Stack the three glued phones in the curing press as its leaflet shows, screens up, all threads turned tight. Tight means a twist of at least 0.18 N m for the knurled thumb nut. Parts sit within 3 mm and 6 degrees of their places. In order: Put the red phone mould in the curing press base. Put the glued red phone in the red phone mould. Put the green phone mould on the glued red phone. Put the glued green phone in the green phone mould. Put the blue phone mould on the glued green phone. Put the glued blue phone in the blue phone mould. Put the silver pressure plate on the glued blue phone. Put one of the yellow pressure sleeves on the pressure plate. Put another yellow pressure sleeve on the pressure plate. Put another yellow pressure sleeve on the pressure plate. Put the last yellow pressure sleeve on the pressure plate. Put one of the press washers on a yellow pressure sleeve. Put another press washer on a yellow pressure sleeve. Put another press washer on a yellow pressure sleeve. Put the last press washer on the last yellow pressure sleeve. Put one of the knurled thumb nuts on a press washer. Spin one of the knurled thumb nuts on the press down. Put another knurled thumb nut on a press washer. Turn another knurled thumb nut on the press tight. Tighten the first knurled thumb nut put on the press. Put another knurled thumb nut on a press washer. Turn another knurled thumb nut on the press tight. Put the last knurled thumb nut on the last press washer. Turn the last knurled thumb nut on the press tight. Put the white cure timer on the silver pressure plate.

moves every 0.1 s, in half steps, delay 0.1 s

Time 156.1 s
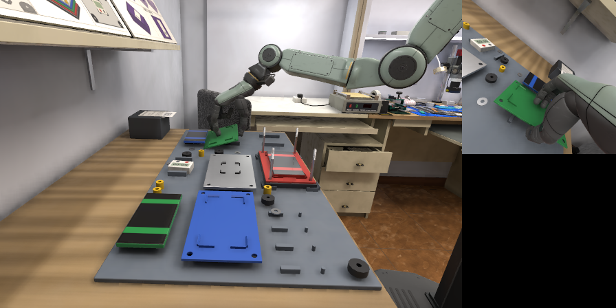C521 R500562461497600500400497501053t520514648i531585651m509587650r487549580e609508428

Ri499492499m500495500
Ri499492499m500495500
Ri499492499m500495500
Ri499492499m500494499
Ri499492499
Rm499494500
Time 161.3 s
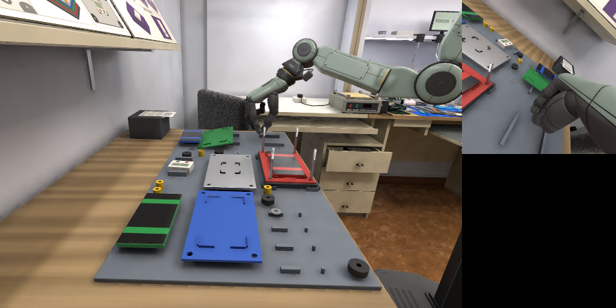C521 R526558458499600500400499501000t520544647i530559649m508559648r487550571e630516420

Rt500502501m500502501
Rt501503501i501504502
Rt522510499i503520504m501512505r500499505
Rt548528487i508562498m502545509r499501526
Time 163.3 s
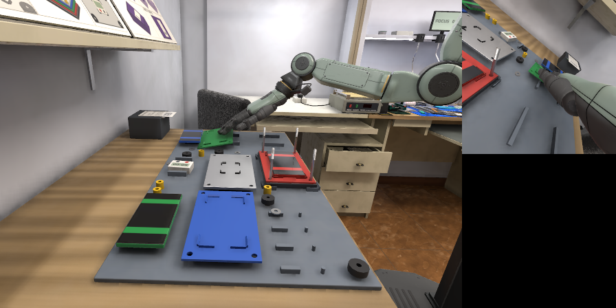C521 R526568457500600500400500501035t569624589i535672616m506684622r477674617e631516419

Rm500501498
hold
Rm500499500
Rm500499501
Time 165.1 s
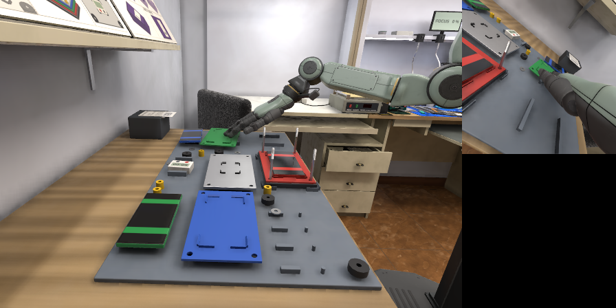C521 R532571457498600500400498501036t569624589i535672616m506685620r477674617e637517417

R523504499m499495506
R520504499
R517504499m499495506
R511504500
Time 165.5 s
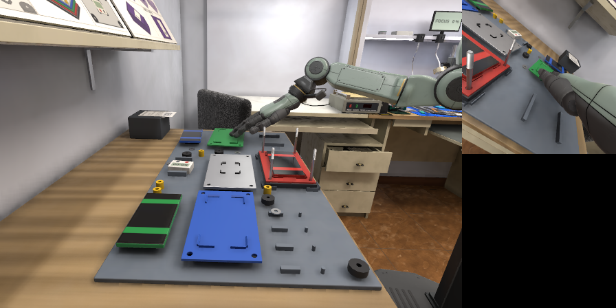C521 R536571457498600500400498501035t569624589i535672616m506685621r477674617e640518415

R506504500m500494506
Rm500495505
Rm500495506
Rm500495506
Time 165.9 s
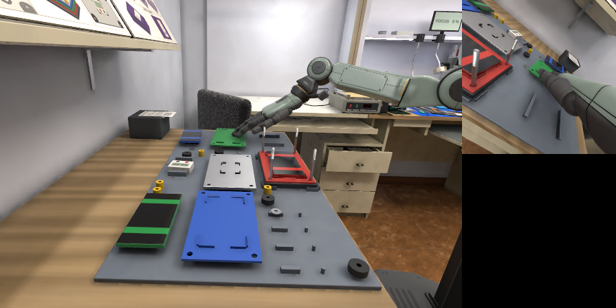C521 R538570457498600500400498501035t569624589i535672616m505684621r477674617e641518414

R503502500
R500494500m500495505
R500484500
R497474500
R490466502500500497500m501499500
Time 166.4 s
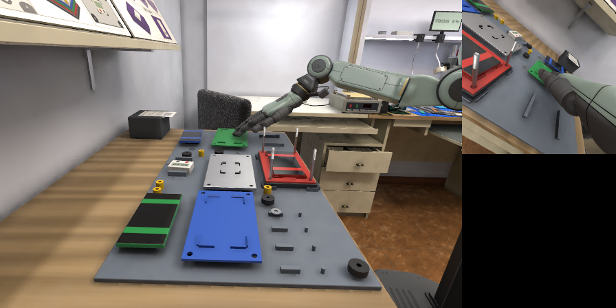C521 R538569456498600500400498501034t569624589i535672616m505682624r477674617e641518414

R477460504m500503497
R462456503m500504496
R442460506500502500500
R428468509500504500500
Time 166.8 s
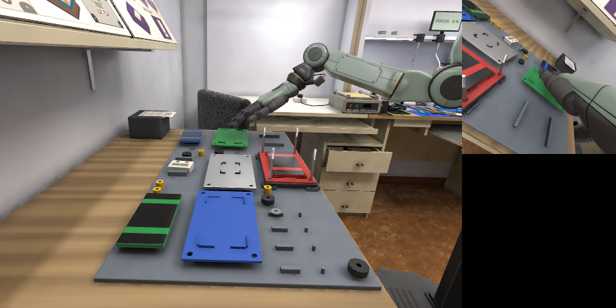C521 R533560457500600500400500501034t569624589i535672616m506682623r477674617e636517417

R417474510500504500500m500501499
R414482510500504500500
R418490508500504500500
R428498509
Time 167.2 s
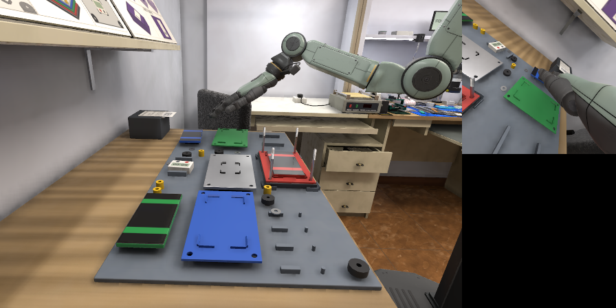C521 R518555459501600500400501504035t569624589i535672616m506684622r477674617e621513424

R444502505500502503500
R461504504
R482502502
hold
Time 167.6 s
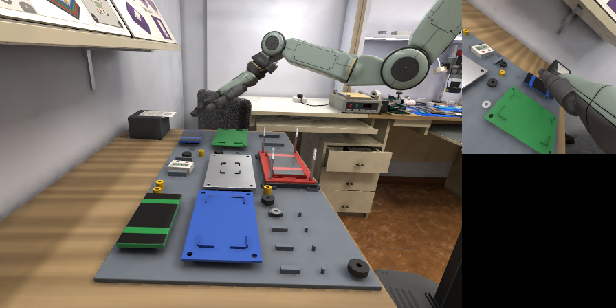C521 R503555460501600500400501506035t569624589i535672616m506684622r477674617e610508427

hold
hold
Rt505497502i499497503m500499501
Rt523476515i498487514m501491509r500486512
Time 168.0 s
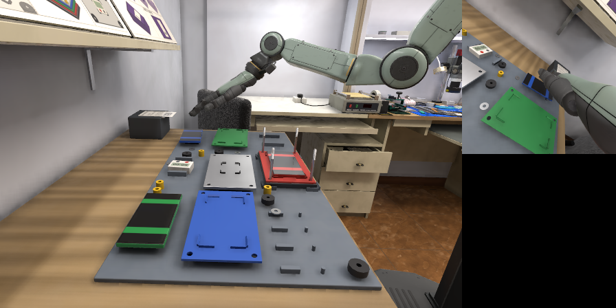C521 R502555460500600500400500506035t569624589i535672616m506684622r477674617e610508427

Rt524443537i497470526m502477519r503440528
R500500500t496411552i497461527m502458523r507391502
Rt444397545i498472517m501455517r508398454
Rt434422522m501470508r505443438
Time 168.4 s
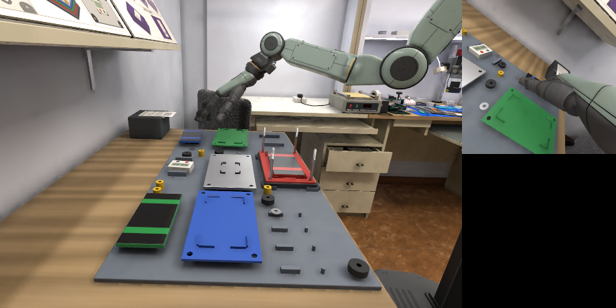C521 R502555460500600500400500506063t592568626i532643641m507658642r481605643e610508427

Rt454457503i500493503m500486502r502487461
Rt478483497m500495501
Rt490493498i500495502m500496500r500500496
R503510500500502500500t494497499r500500498
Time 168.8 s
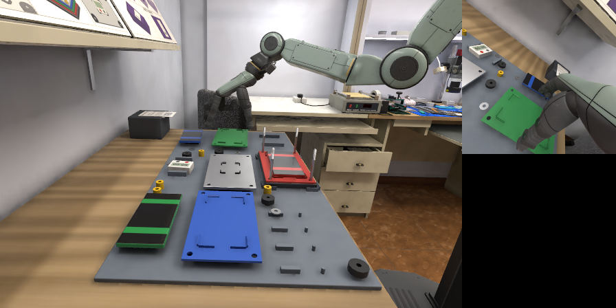C521 R502555460500600500400500506115t526491649i531627649m508627650r486548582e610508427

R508522500
R510530498
R504530498
R501528499
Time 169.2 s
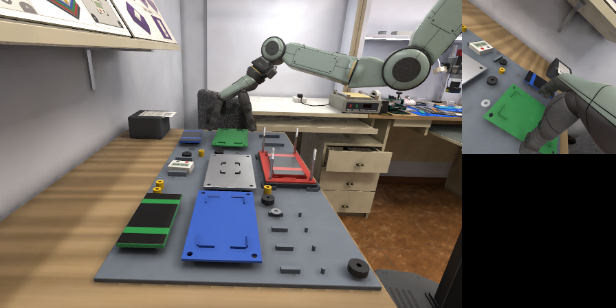C521 R503559460500600500400500507115t520488648i531624650m508624650r486548580e611509427

R500522500
R500520500
R500514500
R500508500
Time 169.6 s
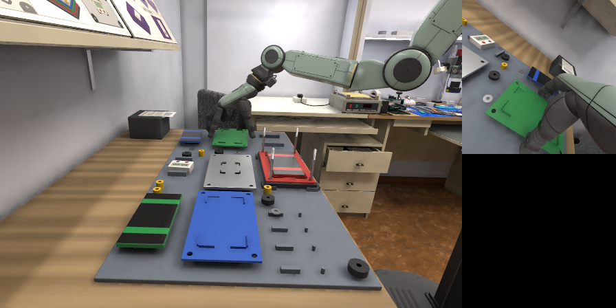C521 R503564460500600500400500507115t520488648i531624650m508624650r486548580e612509427

hold
hold
Rt499505501i500498500m500497500
Rt499508501i500495500m500494500
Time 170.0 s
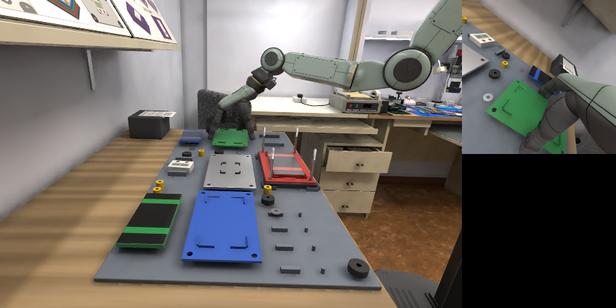C521 R503565460500600500400500507115t520488648i531624650m508624650r486548580e612509427

Ri500495500m500494500
Rt500504500i500495500m500494500
Rt500504501i500498501m500497501
Rt500514503i500495502m500494501r500500497
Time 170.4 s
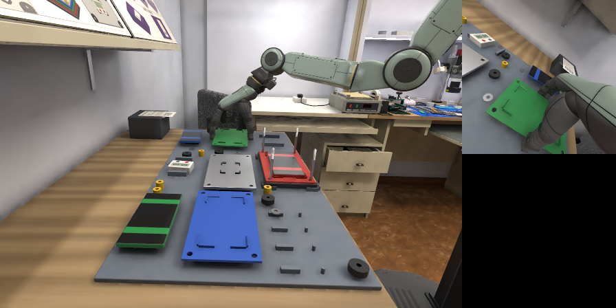C521 R503565460500600500400500507106t519494648i531618650m508619649r486548580e612509427

Rt501524503i499490502m500490501r500500496
Rt501525502i499488502m500488500
Rt501523502r500500497
Rr500500497
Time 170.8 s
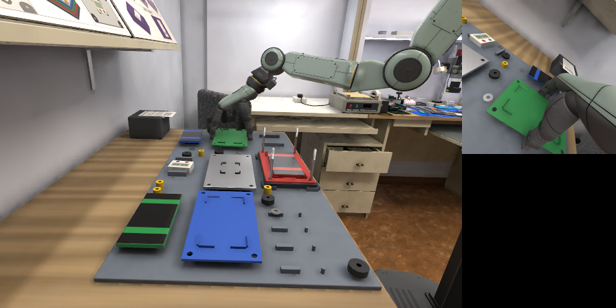C521 R503565460500600500400500507103t520496649i531618650m508618650r486548576e612509427

Rt500523502r500500497
Rr500501497
Rr500501497
hold
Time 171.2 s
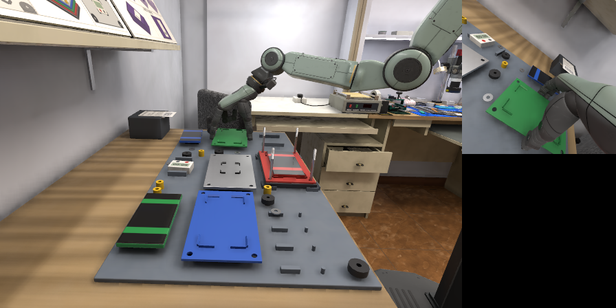C521 R503565460500600500400500507103t520496649i531618650m508618650r486549572e612509427

Rr500501497
R500498500
R500486500
R501470499r500502499
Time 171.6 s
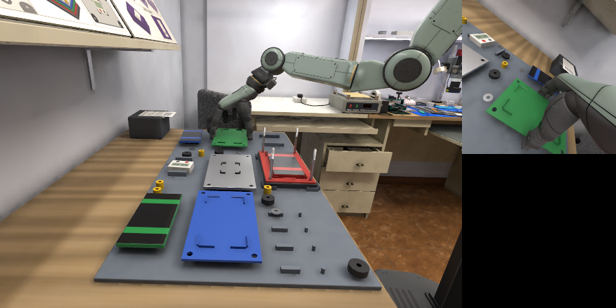C521 R503565460500600500400500507103t519496649i531618650m508618650r486550568e612509427

R503454494
R505442489
R511430480
R517422467
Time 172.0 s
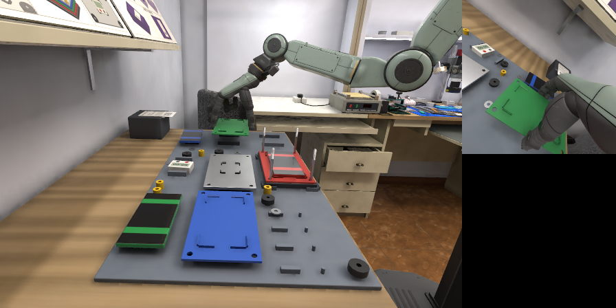C521 R504554458500600500400500507103t519496649i531618650m508618650r486552568e612509426

R528426450
R537436434500498500500
R544452421500496497500
R547466412
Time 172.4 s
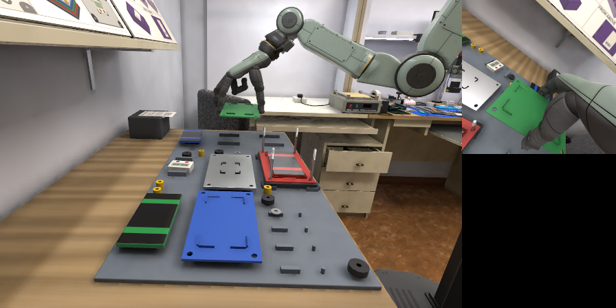C521 R510540449499600501400499506103t519496649i531618650m508618650r486552568e616512422

R548482411499498499500
R551494408499496499500
R552502409
R551510411499498499500
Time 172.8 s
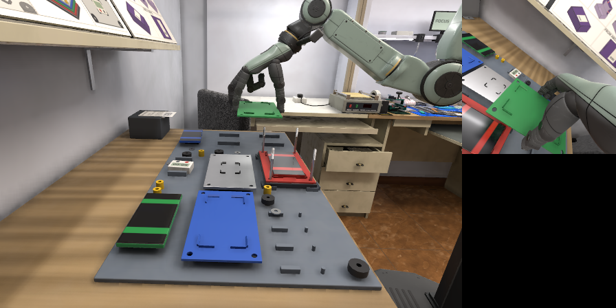C521 R522535427500600501400500504103t519496649i531618650m508618650r486552568e626516414

R547516415
R541520424499496499500
R535522437
R528522450
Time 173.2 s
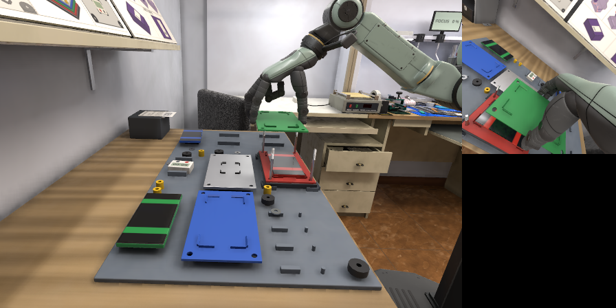C521 R532539409500600501400500502103t519496649i531618650m508618650r486552568e639518409

R519520465
R511518480
R505510491
hold
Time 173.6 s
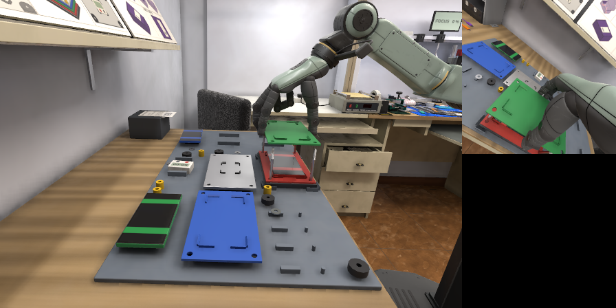C521 R536543402500600500400500502103t519496649i531618650m508618650r486552568e645518408

hold
R500500500
R500506500499498501500
R501512499
R501516501
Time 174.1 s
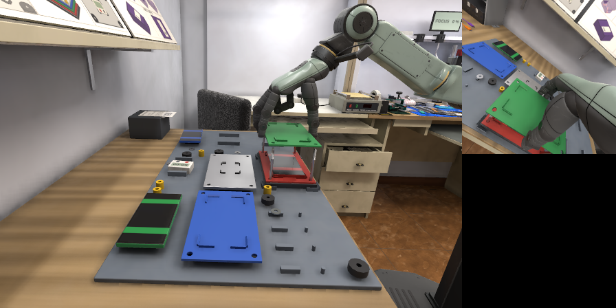C521 R536544402500600500400500501103t519496649i531618650m508618650r486552568e646519408

R501514501
R500508500
R500502500
hold
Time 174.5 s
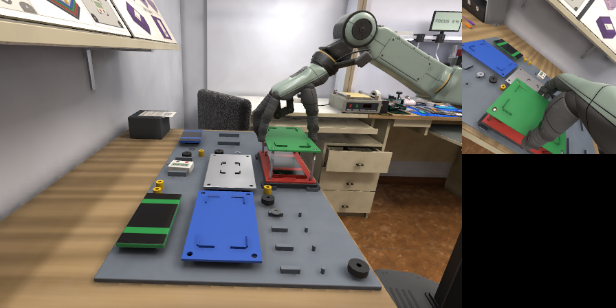C521 R536547402500600500400500501103t519496649i531618650m508618650r486552568e647519408

hold
R500512500
R500524500
R503528500
R501524499
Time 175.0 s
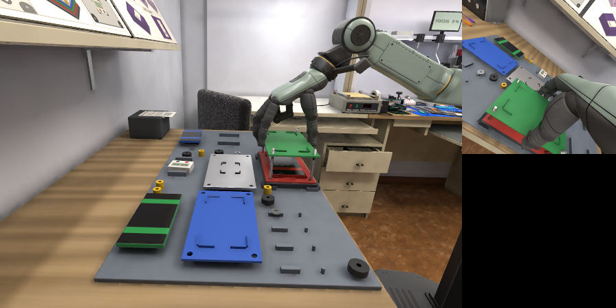C521 R536550402500600500400500501103t519496649i531618650m508618650r486552568e648519408

R500514500
hold
hold
hold
R500510500501502501500
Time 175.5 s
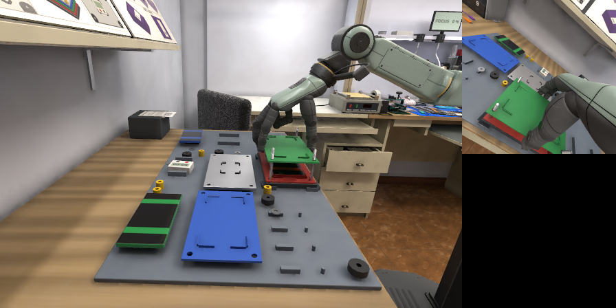C521 R536553402500600500400500501103t519496649i531618650m508618650r486552568e650519408

R500522500
R500526500501500501500
R500524500
R500522500
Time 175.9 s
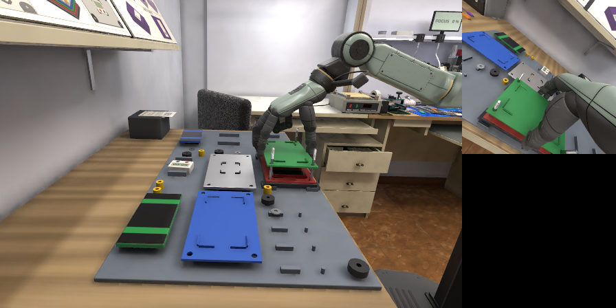C521 R536557402499600500400499502103t519496649i531618650m508618650r486552568e651519408

R500518500
R500514500
R501510499
hold
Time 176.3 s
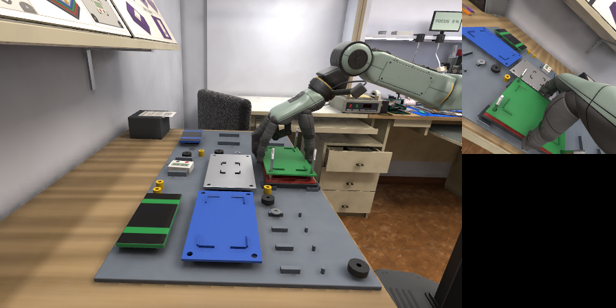C521 R536561402499600501400499501103t519496649i531618650m508618650r486552568e652519408

R500500500
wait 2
Rt500511501i500494501m500494500
Rt500499500i500499500m500499500
Ri500501500m500501500
hold
R500500500t500501500i500501500m500501500
Rt500500501i500501500m500502500
Rt500498500i500503500m500504500
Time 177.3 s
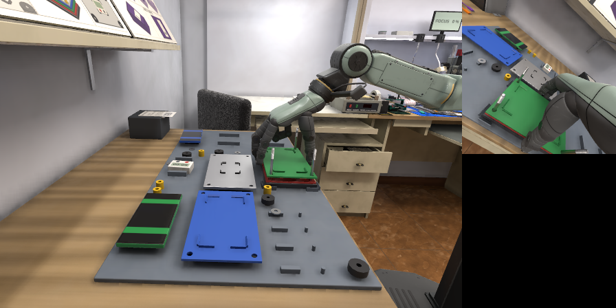C521 R536561402499600501400499501107t519494649i531620650m508620650r486552568e652519408

Rt500498500m500503500
hold
Rt500499500m500501500r500498504
Rt501498500i500501500r500499506
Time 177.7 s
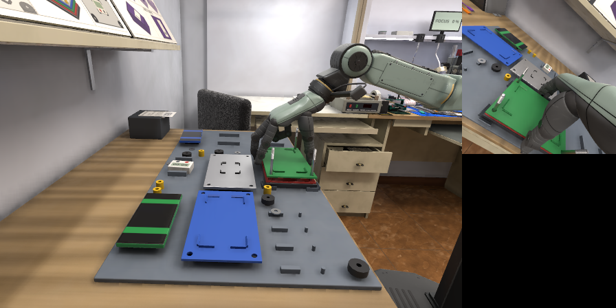C521 R536562402499600501400499501112t519492649i531623650m508623650r486552568e652519408

Rt501498500m500501500r500499506
Rr500499506
Rt500498500r500498505
Rr500498504
